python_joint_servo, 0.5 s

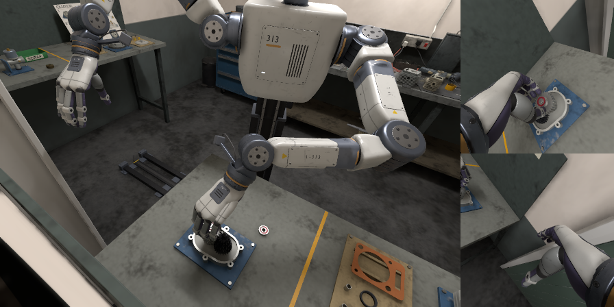R joints 10 138 -44 122 -33 11 156, 389 -489 271, 0 0 -100, 100 0 0, 96, tips 15 -12 123, 21 106 124, 4 106 125, -13 107 122, -28 104 102. L joints 68 10 -85 87 43 -61 44, 548 -124 104, 1 0 -100, -77 64 -1, 31, tips 15 -24 124, 21 -70 126, 4 -70 125, -12 -65 122, -27 -67 110. Torso joints 778. Base. Camera 843 -54 607, -74 -9 -66, -18 98 7
right.servo_j([0.168, 2.414, -0.763, 2.135, -0.585, 0.198, 2.720])
right.gripper.move(0.096)
right.move_thumb(0.015, -0.012, 0.123)
right.move_index(0.021, 0.106, 0.124)
right.move_middle(0.004, 0.106, 0.125)
right.move_ring(-0.013, 0.107, 0.122)
right.move_little(-0.028, 0.104, 0.102)
left.servo_j([1.187, 0.168, -1.480, 1.527, 0.758, -1.071, 0.761])
left.gripper.move(0.031)
left.move_thumb(0.015, -0.024, 0.124)
left.move_index(0.021, -0.070, 0.126)
left.move_middle(0.004, -0.070, 0.125)
left.move_ring(-0.012, -0.065, 0.122)
left.move_little(-0.027, -0.067, 0.110)
torso.move(0.778)
base.move(0.000, 0.000, 0.000)

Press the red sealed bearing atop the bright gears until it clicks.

left.servo_j([1.193, 0.166, -1.476, 1.524, 0.773, -1.077, 0.754])
left.gripper.move(0.026)
left.move_thumb(0.015, -0.029, 0.124)
left.move_index(0.021, -0.065, 0.125)
left.move_middle(0.004, -0.064, 0.126)
left.move_little(-0.027, -0.068, 0.110)
